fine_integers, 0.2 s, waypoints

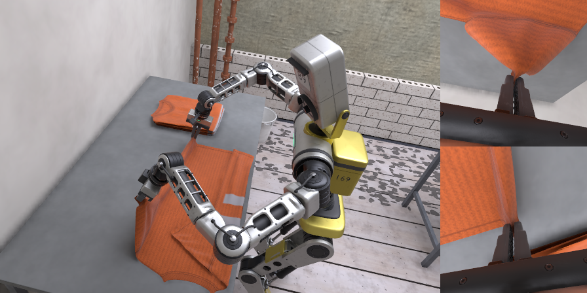R 524 -240 869, 20 1 -98, 98 0 20, 5. L 573 260 965, 49 0 -87, 0 100 0, 4. Base. Camera 252 906 1778, 10 -77 -63, -97 -20 10
52364,-24044,86864,21124,21219,2253,456,57272,26005,96521,44,26293,9,374,0,0,0

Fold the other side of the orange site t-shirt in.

51472,-24014,87454,20909,21009,2609,0,54800,26016,98224,33,26327,-1,579,-1,-8,-1
